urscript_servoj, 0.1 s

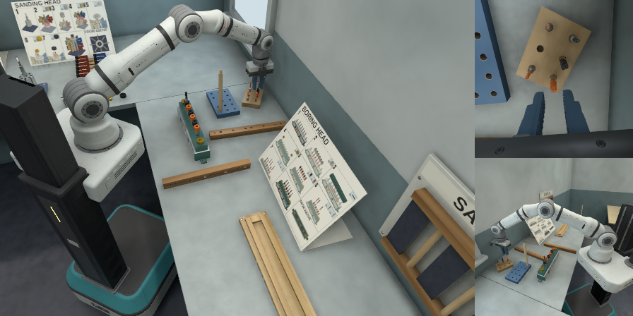R joints 32 61 58 0 61 106, 662 -373 110, 0 0 -100, 67 -74 0, 22. Torso joints 552. Base. Camera -568 -759 1019, 64 24 -73, 39 -92 4
servoj([0.5541, 1.0664, 1.0210, -0.0017, 1.0573, 1.8531])
rq_move(204)
set_torso([0.552])
set_base([0.000, 0.000, 0.0000])

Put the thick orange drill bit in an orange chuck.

servoj([0.5536, 1.0992, 1.0267, -0.0015, 1.0188, 1.8535])
set_base([0.000, 0.000, 0.0002])
